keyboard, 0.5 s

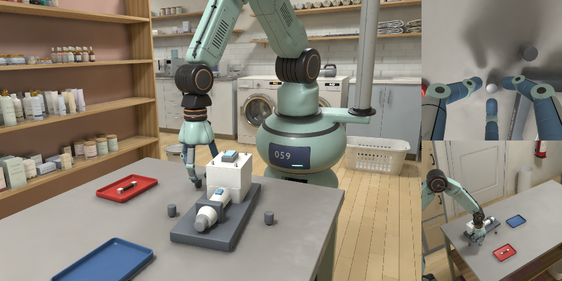R -43 308 809, 0 100 0, 69 0 -73, 32, tips 0 -24 147, 21 12 147, -21 12 147. Base. Camera 1145, -1 26 97, 100 3 0

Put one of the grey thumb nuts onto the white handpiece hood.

> f9 x4 thumb 0 2 0 index -2 -2 0 middle 3 -2 0
